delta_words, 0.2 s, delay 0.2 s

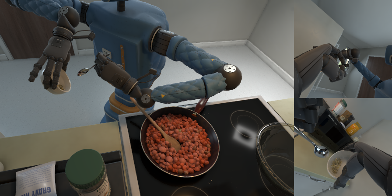R -278 429 473, -21 91 -36, 2 -36 -93, 96, tips 11 -14 120, 30 110 121, 6 107 127, -22 144 97. L -133 388 557, -54 2 84, 67 61 41, 0, tips 16 -36 108, 24 -51 109, 6 -44 69, -13 -41 62. Camera 644, 6 73 68, 100 -8 0

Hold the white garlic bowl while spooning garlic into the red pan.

R left 1 away 2 tipnear 7 ccw 5 tipright 2 close 5t501517505i499488504m500487501r500500500 L left 21 near 3 tipaway 1 cw 2 tipleft 1t501495498i500504498m500500500r500500500
